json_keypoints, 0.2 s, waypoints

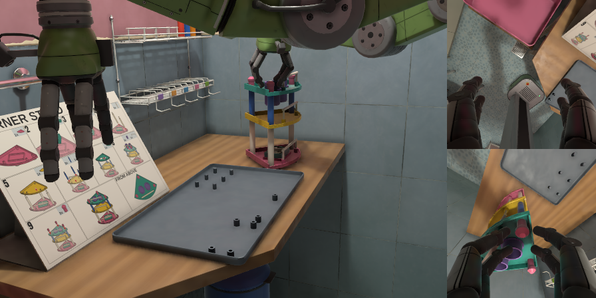R 550 -295 266, 25 -18 -95, 65 76 2, 36, tips 18 -25 147, 18 27 147, -18 24 146, -18 -24 146. L 330 451 270, 0 0 -100, 71 -70 0, 126, tips 18 74 147, 18 -74 147, -18 -74 147, -18 74 147. Base. Camera -141 731 409, 63 -73 -27, -77 -64 -4
{"right": {"points": [520.9, -273.4, 380.1, 532.1, -316.5, 265.2, 568.8, -273.6, 266.5], "thumb": [17.9, -25.3, 146.7], "index": [18.4, 27.2, 146.6], "middle": [-18.4, 23.7, 146.1], "ring": [-18.4, -23.7, 146.0]}, "left": {"points": [329.5, 451.3, 389.5, 382.0, 400.1, 269.7, 277.5, 502.3, 269.4], "thumb": [18.4, 74.0, 146.6], "index": [18.4, -74.1, 146.5], "middle": [-18.4, -74.1, 146.5], "ring": [-18.4, 74.1, 146.5]}, "base": [0.0, 0.0, 0.000]}

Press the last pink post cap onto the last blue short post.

{"right": {"points": [517.8, -269.3, 396.3, 530.5, -311.5, 281.4, 565.1, -268.9, 282.7], "thumb": [17.9, -25.2, 146.9], "index": [18.4, 25.5, 146.1], "middle": [-18.4, 24.9, 146.2], "ring": [-18.4, -24.6, 146.2]}, "left": {"points": [329.5, 451.5, 389.3, 382.0, 400.2, 269.5, 277.6, 502.4, 269.1]}, "base": [0.1, 0.0, 0.000]}
